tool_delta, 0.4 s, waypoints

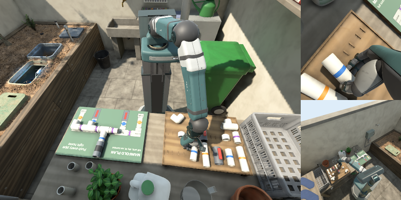R 220 755 250, 59 80 -13, -78 60 17, 27, tips 15 26 124, 23 69 125, 6 67 126. Base. Camera 1732, -2 79 61, 100 2 0

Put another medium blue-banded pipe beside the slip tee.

R484546428500499499485t502519494i499491498m500490497 B500500500
